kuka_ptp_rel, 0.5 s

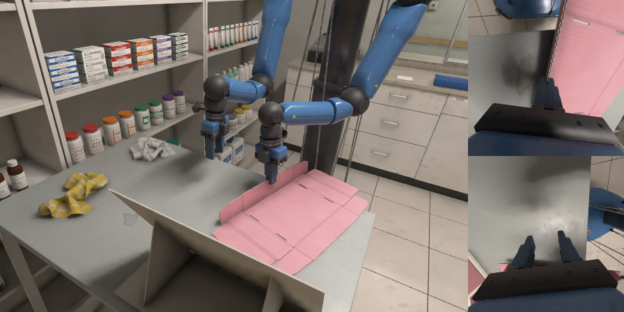R joints 2 9 100 0 -109 -91, 487 -227 937, 0 0 -100, -100 1 0, 47. L joints -37 16 80 -7 -99 21, 449 -29 878, 3 14 -99, 27 95 14, 3. Torso joints 781. Base. Camera 1242 257 1439, -76 -41 -50, -50 87 4

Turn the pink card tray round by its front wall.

L: PTP_REL {A1 3.45, A2 5.14, A3 -7.24, A4 2.79, A5 1.96, A6 15.79}
L: GRIP(4.5)
